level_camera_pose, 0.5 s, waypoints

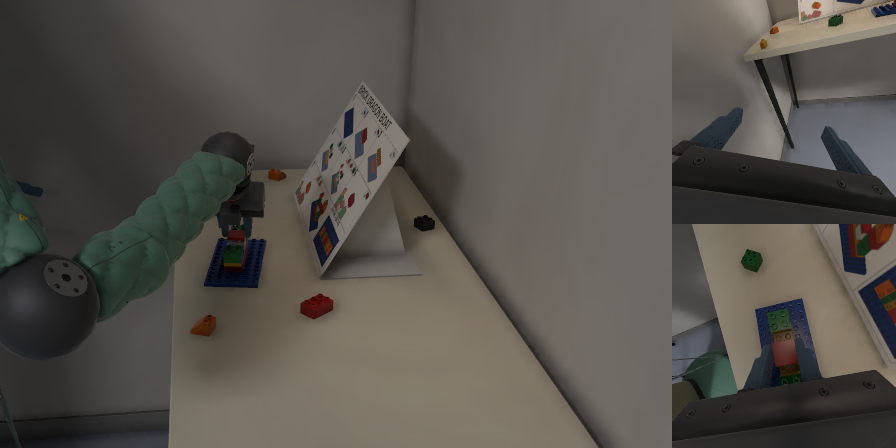R -164 620 1391, 0 85 53, 100 0 0, 31. L -623 700 1631, 84 37 40, 22 44 -87, 110. Base. Camera 1471, 1 40 92, 100 -3 0
R459655598500585553600500500031 L344675658584537540522544413110 B500500500

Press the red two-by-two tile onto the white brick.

R459653598500585552600500499021 L344675658584537540522543413110
